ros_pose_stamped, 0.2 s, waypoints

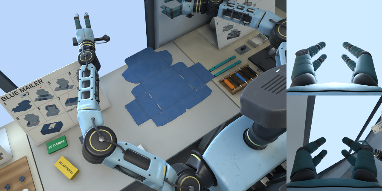R 737 -150 1161, 73 68 -6, -66 67 -35, 40, tips 19 -28 131, 19 28 131, -19 28 131, -19 -28 131. L 772 236 1215, 96 -29 3, 6 11 -99, 39, tips 19 28 131, 19 -28 131, -19 -28 131, -19 28 131. Base. Camera 32 352 1752, 48 -22 -85, -52 -85 -6
right_pose: {position: {x: 0.7370, y: -0.1498, z: 1.1609}, orientation: {x: -0.384, y: 0.620, z: 0.134, w: 0.671}}
right_gripper: {position: 0.0396}
right_thumb: {thumb_x: 0.0186, thumb_y: -0.0283, thumb_z: 0.1311}
right_index: {index_x: 0.0186, index_y: 0.0275, index_z: 0.1307}
right_middle: {middle_x: -0.0186, middle_y: 0.0275, middle_z: 0.1307}
right_ring: {ring_x: -0.0186, ring_y: -0.0275, ring_z: 0.1307}
left_pose: {position: {x: 0.7723, y: 0.2358, z: 1.2149}, orientation: {x: -0.381, y: 0.584, z: -0.549, w: 0.462}}
left_gripper: {position: 0.0394}
left_thumb: {thumb_x: 0.0186, thumb_y: 0.0276, thumb_z: 0.1312}
left_index: {index_x: 0.0186, index_y: -0.0281, index_z: 0.1313}
left_middle: {middle_x: -0.0186, middle_y: -0.0281, middle_z: 0.1313}
left_ring: {ring_x: -0.0186, ring_y: 0.0280, ring_z: 0.1313}
base: {forward: 0.0000, left: 0.0000, turn_left: 0.000}

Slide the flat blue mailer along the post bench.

right_pose: {position: {x: 0.6836, y: -0.1281, z: 1.0752}, orientation: {x: -0.561, y: 0.611, z: 0.170, w: 0.532}}
right_gripper: {position: 0.0405}
right_thumb: {thumb_x: 0.0186, thumb_y: -0.0282, thumb_z: 0.1304}
right_index: {index_x: 0.0186, index_y: 0.0274, index_z: 0.1313}
right_middle: {middle_x: -0.0186, middle_y: 0.0274, middle_z: 0.1313}
right_ring: {ring_x: -0.0186, ring_y: -0.0283, ring_z: 0.1309}
left_pose: {position: {x: 0.7451, y: 0.1662, z: 1.1817}, orientation: {x: -0.150, y: 0.694, z: -0.527, w: 0.467}}
left_gripper: {position: 0.0399}
left_thumb: {thumb_x: 0.0186, thumb_y: 0.0277, thumb_z: 0.1313}
left_index: {index_x: 0.0186, index_y: -0.0287, index_z: 0.1314}
left_middle: {middle_x: -0.0186, middle_y: -0.0286, middle_z: 0.1314}
left_ring: {ring_x: -0.0186, ring_y: 0.0286, ring_z: 0.1314}
base: {forward: -0.0001, left: -0.0001, turn_left: 0.000}
